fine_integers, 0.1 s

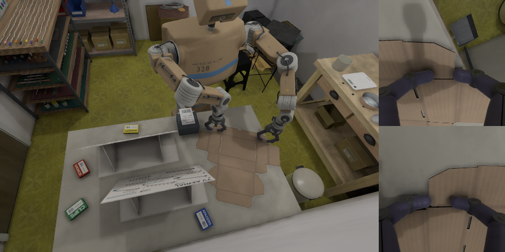R 343 -72 4, 5 6 -100, 62 78 8, 25, tips 0 -22 133, 0 19 133. L 530 162 4, 7 -16 -98, 63 77 -8, 24, tips 0 23 133, 0 -18 133. Base. Camera 757 -509 973, -44 27 -85, 44 90 6
34313,-7192,409,10330,29355,1218,2495,0,-2237,13309,0,1919,13296,53022,16161,406,10058,28405,-1944,2433,0,2263,13253,0,-1830,13251,0,0,0

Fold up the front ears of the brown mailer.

34578,-6867,1167,10339,29332,1307,1093,0,-1906,13165,0,1818,13097,52789,15813,1225,10095,28404,-2021,1055,0,1663,13053,0,-1830,13151,14,-1,0
